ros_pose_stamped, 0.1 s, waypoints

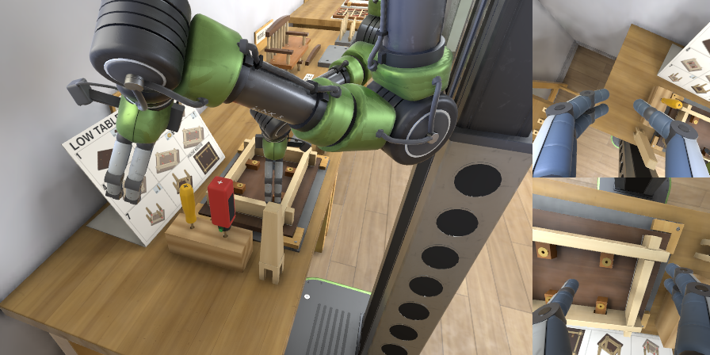R 258 -30 871, -1 1 -100, -26 96 1, 121, tips 0 -70 146, 12 68 147, -12 68 147. L 350 333 1120, 34 13 -93, 31 -95 -2, 33, tips 0 26 145, 12 -25 146, -12 -25 146. Base. Camera 56 622 1413, 26 -75 -61, -95 -33 0
right_pose: {position: {x: 0.2583, y: -0.0304, z: 0.8711}, orientation: {x: 0.133, y: -0.991, z: -0.004, w: 0.004}}
right_gripper: {position: 0.1208}
right_thumb: {thumb_x: 0.0000, thumb_y: -0.0697, thumb_z: 0.1460}
right_index: {index_x: 0.0115, index_y: 0.0683, index_z: 0.1472}
right_middle: {middle_x: -0.0115, middle_y: 0.0682, middle_z: 0.1471}
left_pose: {position: {x: 0.3505, y: 0.3333, z: 1.1203}, orientation: {x: -0.971, y: -0.155, z: -0.179, w: 0.040}}
left_gripper: {position: 0.0334}
left_thumb: {thumb_x: 0.0000, thumb_y: 0.0257, thumb_z: 0.1451}
left_index: {index_x: 0.0115, index_y: -0.0247, index_z: 0.1464}
left_middle: {middle_x: -0.0115, middle_y: -0.0247, middle_z: 0.1464}
base: {forward: 0.0000, left: 0.0000, turn_left: 0.000}

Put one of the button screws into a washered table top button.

right_pose: {position: {x: 0.2758, y: -0.0811, z: 0.8738}, orientation: {x: 0.130, y: -0.992, z: -0.002, w: -0.001}}
right_gripper: {position: 0.1012}
right_thumb: {thumb_x: 0.0000, thumb_y: -0.0587, thumb_z: 0.1450}
right_index: {index_x: 0.0115, index_y: 0.0583, index_z: 0.1462}
right_middle: {middle_x: -0.0115, middle_y: 0.0572, middle_z: 0.1461}
left_pose: {position: {x: 0.3503, y: 0.3330, z: 1.1205}, orientation: {x: -0.971, y: -0.155, z: -0.179, w: 0.041}}
left_gripper: {position: 0.0330}
left_thumb: {thumb_x: 0.0000, thumb_y: 0.0251, thumb_z: 0.1451}
left_index: {index_x: 0.0115, index_y: -0.0240, index_z: 0.1463}
left_middle: {middle_x: -0.0115, middle_y: -0.0240, middle_z: 0.1463}
base: {forward: 0.0003, left: -0.0005, turn_left: 0.000}
